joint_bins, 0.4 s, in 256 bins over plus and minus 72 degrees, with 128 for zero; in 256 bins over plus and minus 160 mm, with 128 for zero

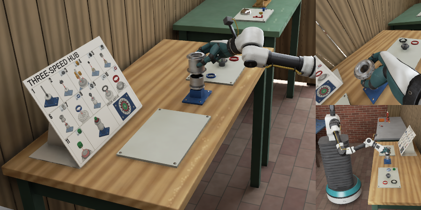R joints 10 43 100 6 -53 111, 573 -498 148, 79 23 -57, 27 -96 -1, 53, tips 15 12 124, 23 80 125, 6 80 125, -10 43 56, -22 42 51. Torso joints 307. Base. Camera 428 1012 735, 18 -88 -45, -98 -17 -6

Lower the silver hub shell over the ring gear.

127 126 126 126 131 128 101 128 128 128 128 128 128 128 128 128 128 128 128 128 128 128 128 128 128 128
